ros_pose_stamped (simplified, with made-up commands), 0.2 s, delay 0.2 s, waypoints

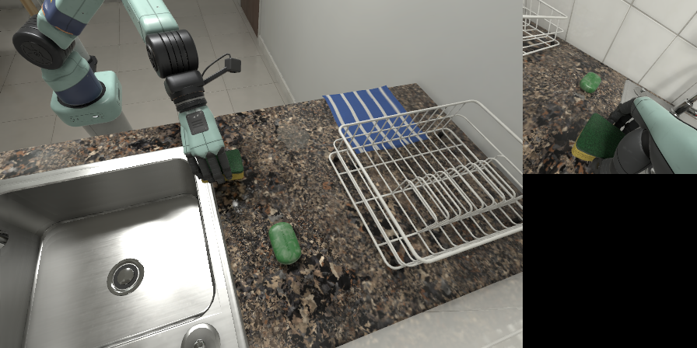R 605 431 982, 14 17 -97, 99 -1 14, 49, tips 17 13 125, 21 78 126, 4 76 126, -13 73 122, -28 74 109. Camera 907 403 1428, -49 20 -85, 29 96 6
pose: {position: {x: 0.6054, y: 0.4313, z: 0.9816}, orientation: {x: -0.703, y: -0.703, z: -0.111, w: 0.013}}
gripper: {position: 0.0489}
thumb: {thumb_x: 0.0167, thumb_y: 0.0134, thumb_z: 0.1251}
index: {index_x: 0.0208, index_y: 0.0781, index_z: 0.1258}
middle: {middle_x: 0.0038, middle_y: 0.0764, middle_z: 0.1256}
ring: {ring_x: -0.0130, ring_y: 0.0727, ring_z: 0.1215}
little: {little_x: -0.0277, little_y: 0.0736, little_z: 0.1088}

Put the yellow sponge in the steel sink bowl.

pose: {position: {x: 0.6741, y: 0.3306, z: 0.9819}, orientation: {x: -0.703, y: -0.702, z: -0.112, w: 0.013}}
gripper: {position: 0.0339}
thumb: {thumb_x: 0.0152, thumb_y: 0.0192, thumb_z: 0.1247}
index: {index_x: 0.0208, index_y: 0.0762, index_z: 0.1256}
middle: {middle_x: 0.0040, middle_y: 0.0740, middle_z: 0.1251}
ring: {ring_x: -0.0127, ring_y: 0.0711, ring_z: 0.1220}
little: {little_x: -0.0273, little_y: 0.0736, little_z: 0.1088}
